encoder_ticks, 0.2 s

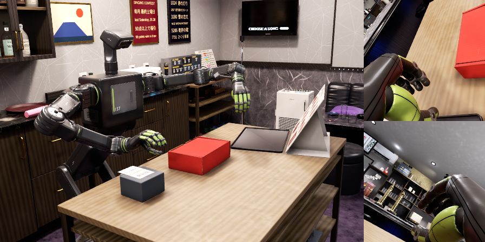R joints 83 60 -124 125 -54 -78 125, 520 -199 127, 92 13 -37, 37 5 93, 28, tips 15 26 124, 21 69 126, 4 68 125, -13 69 121, -28 71 110. L joints 96 57 -84 78 116 -62 -35, 583 282 192, 11 -13 -98, -61 78 -17, 36, tips 15 -21 124, 21 -72 125, 4 -72 125, -13 -73 122, -27 -75 109. Torso joints 348. Base. Camera 1461 -1249 592, -60 76 -25, 79 62 -3
2997,2731,640,3472,1433,1166,3475,28,15,26,124,21,69,126,4,68,125,-13,69,121,-28,71,110,3146,2698,1098,2932,3364,1344,1649,36,15,-21,124,21,-72,125,4,-72,125,-13,-73,122,-27,-75,109,348,0,0,2048

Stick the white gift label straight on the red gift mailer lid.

2997,2726,641,3471,1437,1166,3472,28,15,26,124,21,69,125,4,69,125,-13,69,121,-28,71,110,3143,2698,1098,2925,3367,1342,1642,36,15,-22,124,21,-72,125,4,-73,125,-13,-73,122,-27,-75,110,348,-33,-36,2002
